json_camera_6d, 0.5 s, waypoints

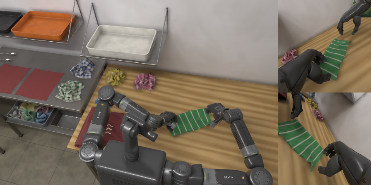R 428 141 1390, 12 49 86, -45 -75 49, 46, tips 15 16 124, 21 77 125, 4 77 125, -13 77 122, -28 80 109. L 199 191 1382, 38 61 70, -41 79 -46, 45, tips 15 -17 124, 21 -77 125, 4 -77 125, -13 -77 122, -27 -80 110. Base. Camera 1293, -10 -62 -78
{"right": {"position": [0.428, 0.141, 1.390], "rotation": [-0.883, 0.451, -0.133, -0.454, -0.746, 0.487], "gripper": 0.046, "thumb": [0.015, 0.016, 0.124], "index": [0.021, 0.077, 0.125], "middle": [0.004, 0.077, 0.125], "ring": [-0.013, 0.077, 0.122], "little": [-0.028, 0.080, 0.109]}, "left": {"position": [0.199, 0.191, 1.382], "rotation": [0.830, 0.108, -0.547, -0.407, 0.788, -0.462], "gripper": 0.045, "thumb": [0.015, -0.017, 0.124], "index": [0.021, -0.077, 0.125], "middle": [0.004, -0.077, 0.125], "ring": [-0.013, -0.077, 0.122], "little": [-0.027, -0.080, 0.110]}, "base": [0.000, 0.000, 0.000]}

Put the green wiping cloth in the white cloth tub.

{"right": {"position": [0.410, 0.132, 1.392], "rotation": [-0.984, 0.179, -0.018, -0.160, -0.824, 0.544], "gripper": 0.050, "thumb": [0.015, 0.014, 0.124], "index": [0.021, 0.079, 0.125], "middle": [0.004, 0.079, 0.125], "ring": [-0.013, 0.080, 0.122], "little": [-0.028, 0.081, 0.109]}, "left": {"position": [0.199, 0.162, 1.397], "rotation": [0.746, 0.215, -0.630, -0.550, 0.733, -0.401], "gripper": 0.050, "thumb": [0.015, -0.014, 0.124], "index": [0.021, -0.079, 0.125], "middle": [0.004, -0.079, 0.125], "ring": [-0.013, -0.079, 0.122], "little": [-0.027, -0.082, 0.110]}, "base": [0.000, 0.000, 0.000]}
